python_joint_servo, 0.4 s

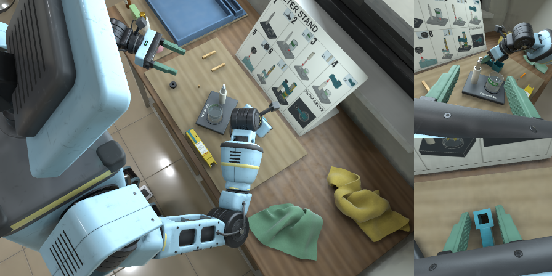R joints 53 25 -47 94 -157 80 43, 582 -168 25, 56 2 -83, 3 -100 0, 39. L joints 40 58 -41 134 -127 29 11, 424 112 205, 56 -79 -26, -81 -58 1, 70. Torso joints 499. Base. Camera 148 -382 965, 23 28 -93, 79 -61 1
right.servo_j([0.921, 0.435, -0.820, 1.637, -2.741, 1.394, 0.748])
right.gripper.move(0.039)
left.servo_j([0.701, 1.007, -0.717, 2.339, -2.214, 0.504, 0.190])
left.gripper.move(0.070)
torso.move(0.499)
base.move(0.000, 0.000, 0.000)

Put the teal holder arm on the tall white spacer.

right.servo_j([0.928, 0.441, -0.830, 1.633, -2.737, 1.385, 0.755])
right.gripper.move(0.000)
left.servo_j([0.702, 1.007, -0.716, 2.340, -2.214, 0.504, 0.190])
